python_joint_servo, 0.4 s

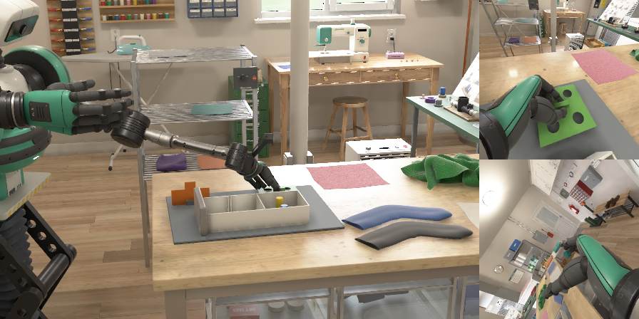R joints 3 36 49 140 -111 66 -87, 393 -343 490, 67 74 7, 74 -67 -5, 96, tips 15 -12 123, 21 106 124, 4 106 125, -13 107 122, -28 104 102. L joints 51 26 -50 54 -1 -78 143, 661 386 33, 62 14 -78, 21 -98 0, 4, tips 15 -32 124, 16 -59 126, 6 -44 74, -10 -40 66, -22 -39 60. Torso joints 371. Base. Camera 735 -1391 713, -10 94 -31, 99 10 -2
right.servo_j([0.058, 0.620, 0.860, 2.448, -1.944, 1.151, -1.514])
right.gripper.move(0.096)
right.move_thumb(0.015, -0.012, 0.123)
right.move_index(0.021, 0.106, 0.124)
right.move_middle(0.004, 0.106, 0.125)
right.move_ring(-0.013, 0.107, 0.122)
right.move_little(-0.028, 0.104, 0.102)
left.servo_j([0.892, 0.459, -0.875, 0.943, -0.024, -1.356, 2.489])
left.gripper.move(0.004)
left.move_thumb(0.015, -0.032, 0.124)
left.move_index(0.016, -0.059, 0.126)
left.move_middle(0.006, -0.044, 0.074)
left.move_ring(-0.010, -0.040, 0.066)
left.move_little(-0.022, -0.039, 0.060)
torso.move(0.371)
base.move(0.000, 0.000, 0.000)

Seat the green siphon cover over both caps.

left.gripper.move(0.001)
left.move_thumb(0.016, -0.043, 0.122)
left.move_index(0.018, -0.046, 0.122)
left.move_middle(0.006, -0.044, 0.071)
left.move_ring(-0.010, -0.040, 0.063)
left.move_little(-0.021, -0.039, 0.058)
